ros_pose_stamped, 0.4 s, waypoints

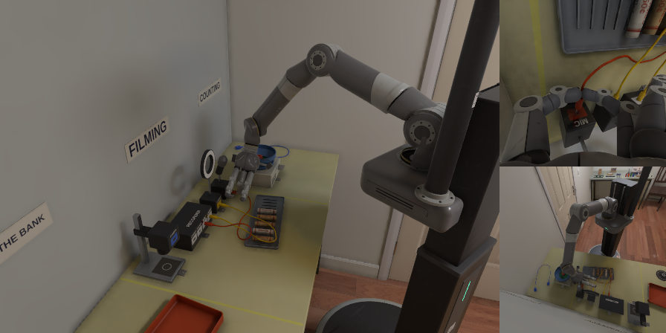R 626 268 27, -16 40 -90, -63 66 40, 0, tips 0 -14 158, 30 121 161, 0 8 160, -30 123 158. Base. Camera -378 960 834, 70 -52 -49, -60 -80 -1
pose: {position: {x: 0.6264, y: 0.2681, z: 0.0272}, orientation: {x: 0.347, y: -0.912, z: -0.220, w: 0.004}}
gripper: {position: 0.0000}
thumb: {thumb_x: 0.0000, thumb_y: -0.0143, thumb_z: 0.1581}
index: {index_x: 0.0303, index_y: 0.1205, index_z: 0.1607}
middle: {middle_x: 0.0000, middle_y: 0.0077, middle_z: 0.1604}
ring: {ring_x: -0.0303, ring_y: 0.1230, ring_z: 0.1584}
base: {forward: 0.0000, left: 0.0000, turn_left: 0.000}

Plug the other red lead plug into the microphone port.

pose: {position: {x: 0.6291, y: 0.2700, z: 0.0280}, orientation: {x: 0.351, y: -0.911, z: -0.217, w: 0.008}}
thumb: {thumb_x: 0.0000, thumb_y: -0.0092, thumb_z: 0.1551}
index: {index_x: 0.0303, index_y: 0.1149, index_z: 0.1650}
middle: {middle_x: 0.0000, middle_y: -0.0003, middle_z: 0.1554}
ring: {ring_x: -0.0303, ring_y: 0.1108, ring_z: 0.1679}
base: {forward: 0.0007, left: 0.0000, turn_left: 0.000}
